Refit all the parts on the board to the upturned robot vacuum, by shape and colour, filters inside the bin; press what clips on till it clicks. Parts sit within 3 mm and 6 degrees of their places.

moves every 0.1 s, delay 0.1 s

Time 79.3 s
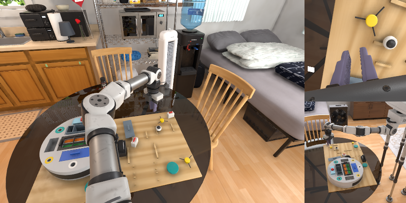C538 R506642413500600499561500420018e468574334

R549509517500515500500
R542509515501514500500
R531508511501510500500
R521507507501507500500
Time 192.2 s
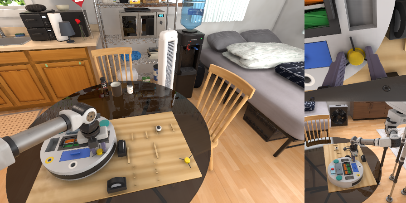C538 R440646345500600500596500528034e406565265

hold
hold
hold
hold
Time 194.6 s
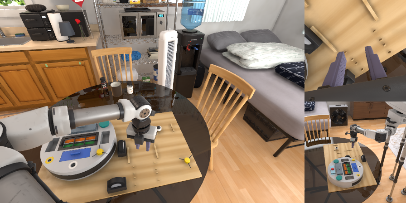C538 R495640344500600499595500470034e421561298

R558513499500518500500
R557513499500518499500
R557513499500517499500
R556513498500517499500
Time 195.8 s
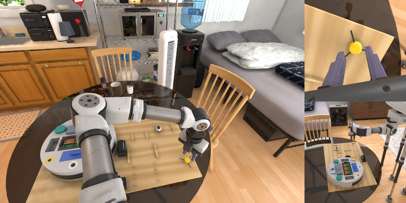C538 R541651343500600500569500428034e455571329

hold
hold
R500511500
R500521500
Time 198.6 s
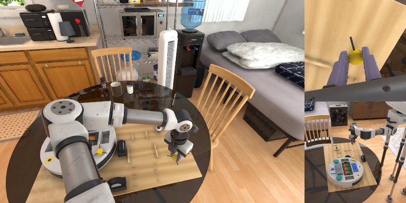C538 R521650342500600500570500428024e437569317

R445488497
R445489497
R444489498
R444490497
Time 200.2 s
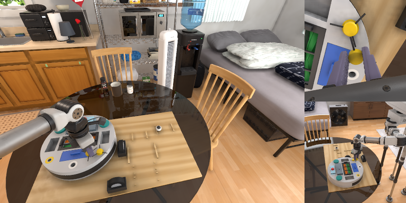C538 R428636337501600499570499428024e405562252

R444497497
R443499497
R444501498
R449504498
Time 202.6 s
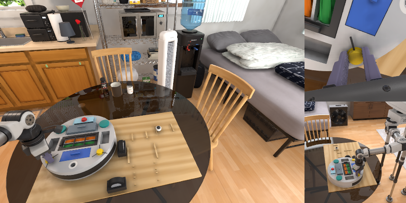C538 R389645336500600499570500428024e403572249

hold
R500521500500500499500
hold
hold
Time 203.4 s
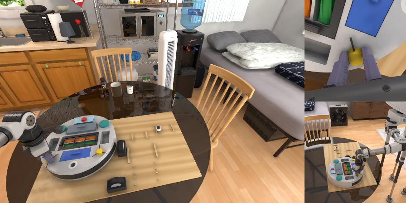C538 R390646336500600499570499428024e404571249

hold
hold
hold
hold
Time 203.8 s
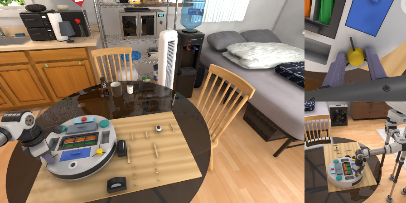C538 R390646335501600499570499428034e404571248

hold
hold
hold
hold
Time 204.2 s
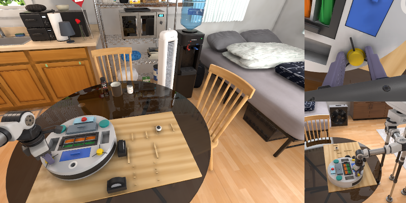C538 R390646335501600499570499428034e404571248

hold
hold
hold
hold
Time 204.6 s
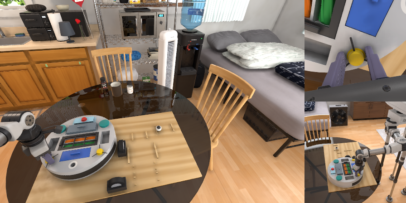C538 R390646335501600499570499428034e404572248

hold
hold
hold
hold
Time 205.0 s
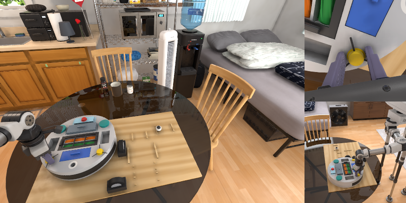C538 R390646335501600499570499428034e404572248

hold
hold
hold
hold
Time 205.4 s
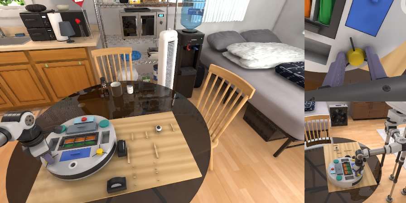C538 R390646335501600499570499428034e404572248

hold
hold
hold
hold
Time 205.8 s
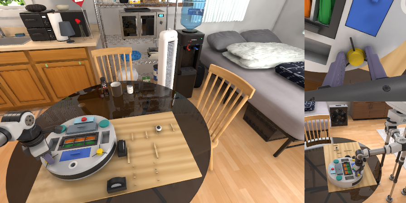C538 R390646335501600499570499428034e404572248

hold
hold
hold
hold
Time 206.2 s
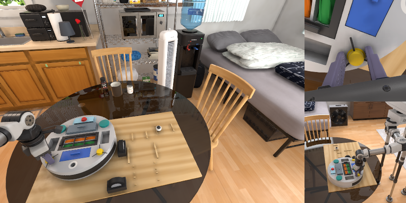C538 R390646335501600499570499428034e404572248

hold
hold
hold
hold
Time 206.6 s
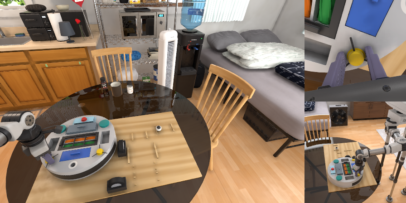C538 R390646335501600499570499428034e404572248

hold
hold
hold
hold
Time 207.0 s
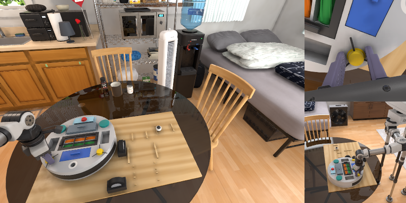C538 R390646335501600499570499428034e404572248

hold
hold
hold
hold
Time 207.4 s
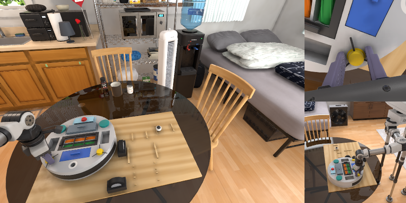C538 R390646335501600499570499428034e404572248

hold
hold
hold
hold
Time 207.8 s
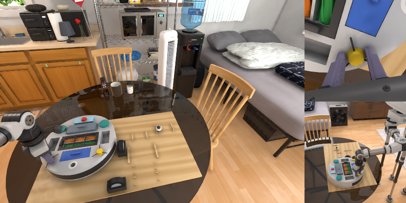C538 R390646335501600499570499428034e404572248

hold
hold
hold
hold
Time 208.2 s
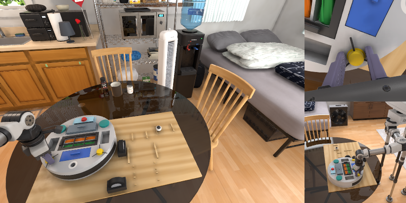C538 R390646335501600499570499428034e404572248

hold
hold
R502490501
R506479503
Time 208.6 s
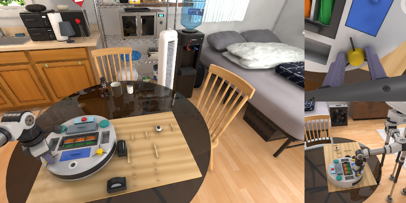C538 R390645336501600499570499428034e404571248

R517473508500501500500
R528475513500502500510
R540481519500504500500
R548488523500504500500
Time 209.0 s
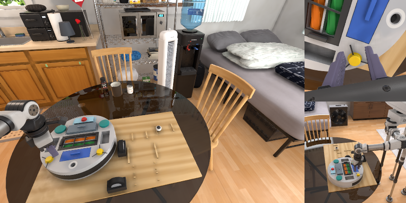C538 R401635341500600500567499426040e405565252

R553494524500504500500
R554499525500504500500
R554502525500504500500
R553504525500504500500
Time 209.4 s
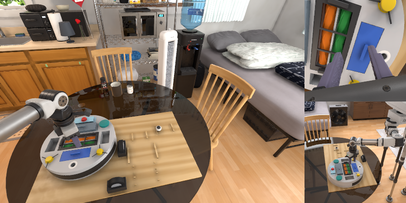C538 R423633351500600499563500422044e407563263

R553506525500504500500e507505536
R553506525500504499500
R554507524500504499500
R553507524500504500500
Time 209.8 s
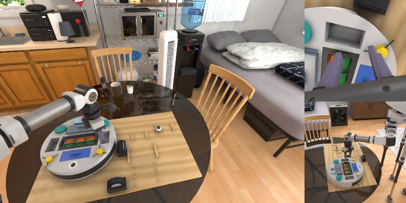C538 R447636362500600499558499419044e410565279

R553507524500504500500
R553507525500504500500
R553507525500504500500
R553507525501504500500
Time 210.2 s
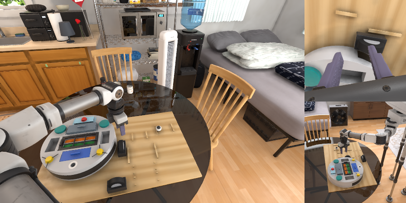C538 R469639372499600499553499415044e419567297

R553508524501504499500
R553508524500504499500
R552509525500504500500
R552509525501504500500
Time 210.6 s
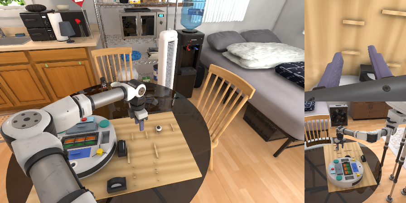C538 R488642381500600499549499413044e432570313

R549509522501504500500
R543509520500503500500
R532509515500502500500
R521508510501502500500
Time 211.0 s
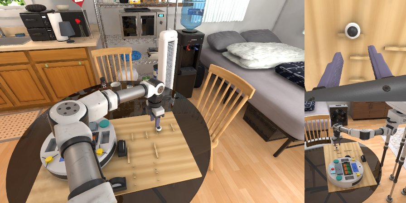C538 R506646390500600499545499411044e446573324

R510505505
hold
hold
hold
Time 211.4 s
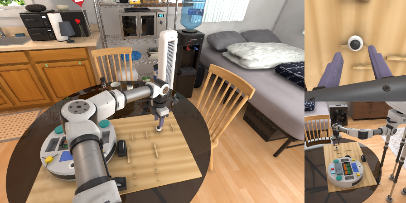C538 R508648391500600500544500410044e448574326

hold
hold
R500508500
R500516500
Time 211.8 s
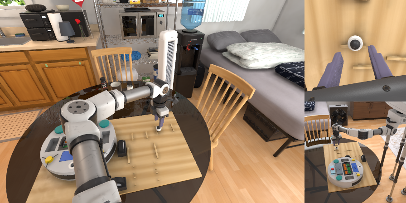C538 R508648391500600500544500410044e448575326

R500523500
R500523500
R501519499
R500513500
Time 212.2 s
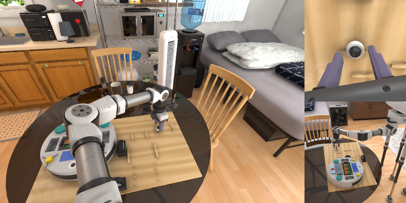C538 R509657391500600500544500410044e449579327

R500507500
hold
R500500500
R500499500500500500460
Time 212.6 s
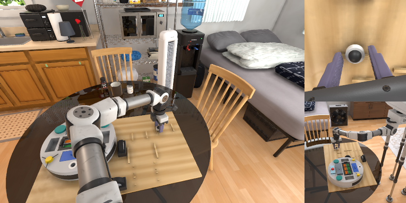C538 R509659391500600500544500410044e449580327

R500500500500500500460
R500500500500500500460
hold
R500500500500500500469
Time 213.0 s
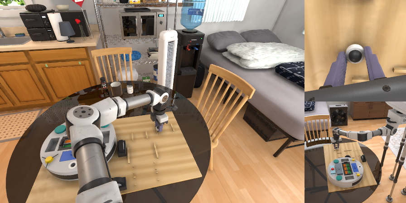C538 R509659391500600500544500410030e449580327

hold
hold
hold
hold
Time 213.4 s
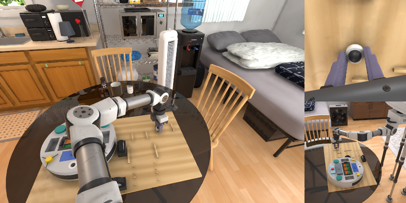C538 R509659391500600500544500410029e449580327

hold
hold
hold
hold
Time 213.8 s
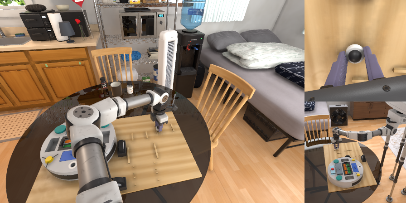C538 R509659391500600500544500410029e449580327

hold
R498491499
R495482496
R486474490
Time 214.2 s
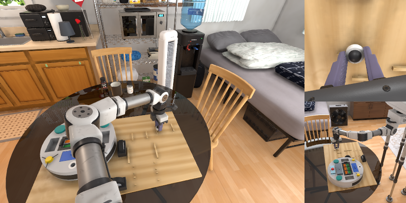C538 R507654390500600500544500410029e448578326

R475472484
R466473478
R460477473
R456482471
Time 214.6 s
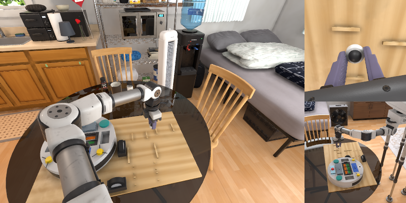C538 R495645382500600501544501410029e435571316

R455486470
R454489469
R454490469
R454491470
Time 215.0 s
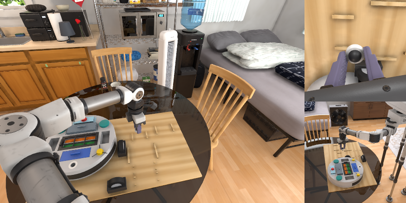C538 R476640369500600500544500410029e421566300

R454492470
R454492469
R454492469
R454493469
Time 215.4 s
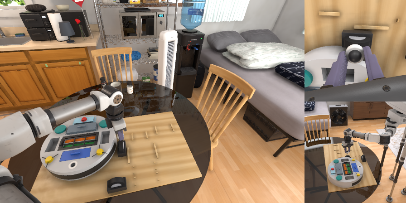C538 R457636356500600500544500410029e411563280

R454494470
R454495470
R454497469e490504453
R453499469e493504455
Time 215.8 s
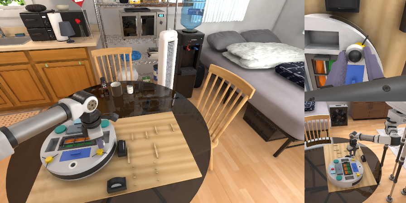C538 R438634344500600500544500410029e406563261

R454501469
R458504472
R464508476
R474511483
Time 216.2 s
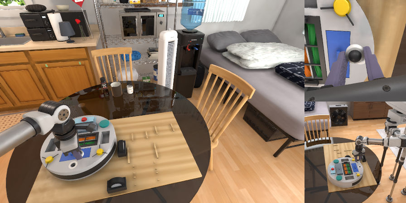C538 R421636332500600500544500410029e405565245

R483512489
R492508495
hold
hold
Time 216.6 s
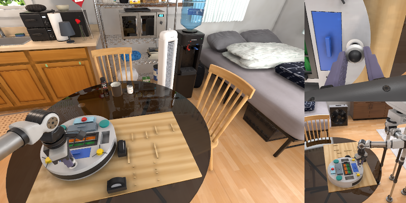C538 R417639329500600500544500410029e405566241

hold
hold
hold
R500502500
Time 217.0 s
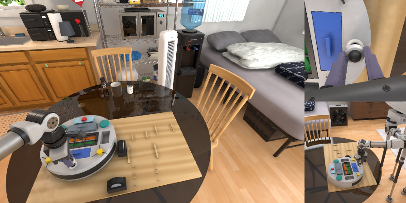C538 R417639329500600500544500410029e405566241

R500505500
R500507500
R500509500
R500511500
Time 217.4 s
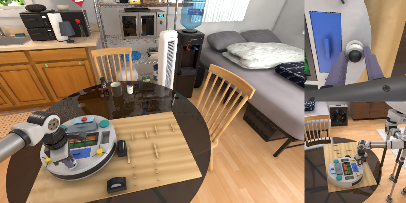C538 R417642329500600500544500410029e405567242

R500512500
R500512500
R500513500
R500516500
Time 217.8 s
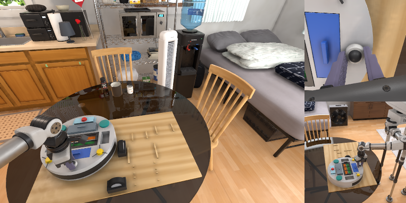C538 R416645330500600500544500410029e404569243

R500520499
R500520499
hold
hold
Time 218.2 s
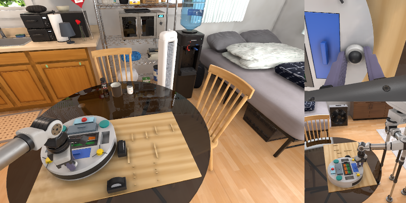C538 R416646330499600500544501410030e404570243

hold
hold
R500509499
R500502499499500499510
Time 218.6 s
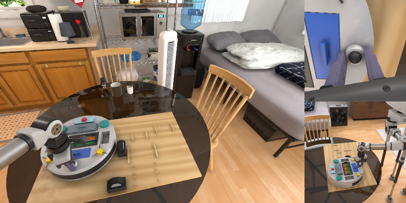C538 R416646330499600500544500410030e404570243

R500500499
hold
hold
hold
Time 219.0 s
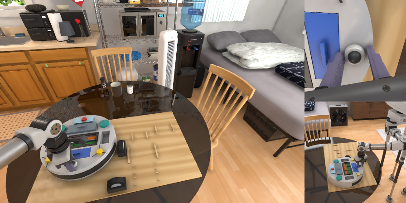C538 R417646329500600500544500410040e404569242

hold
hold
hold
hold
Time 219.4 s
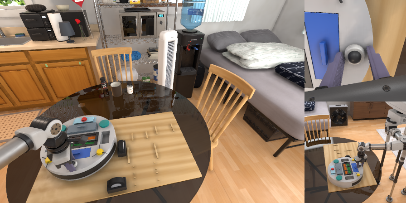C538 R417646329500600499544499410040e404569242

hold
hold
hold
hold
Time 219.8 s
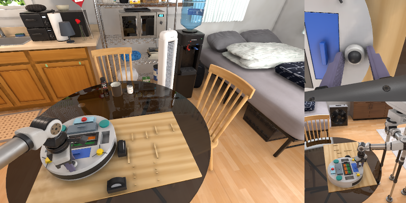C538 R417646329500600499544499410040e404569242

hold
hold
hold
hold
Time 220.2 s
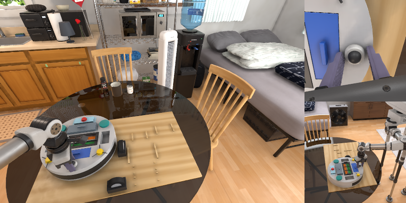C538 R417646329500600499544499410040e404569242

hold
hold
hold
hold
